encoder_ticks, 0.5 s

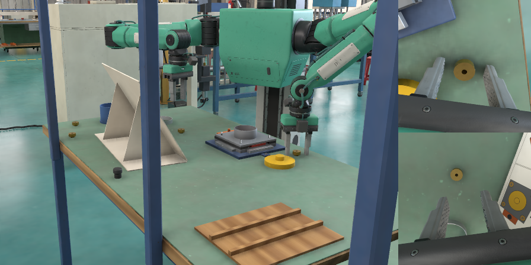R joints 88 42 -88 126 -92 91 1, 444 -139 922, 1 0 -100, 99 -12 1, 42. L joints -56 126 22 129 82 -47 105, 408 324 795, -1 -1 -100, -63 78 0, 52. Torso joints 575. Base. Camera 1730 880 1262, -78 -56 -28, -58 81 1
3049,2530,1043,3485,1004,3086,2058,42,1413,3487,2299,3516,2978,1511,3246,52,575,0,0,2048

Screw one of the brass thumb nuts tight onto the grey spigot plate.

3049,2530,1043,3485,1004,3086,2058,42,1414,3486,2298,3516,2977,1512,3246,0,575,0,0,2048
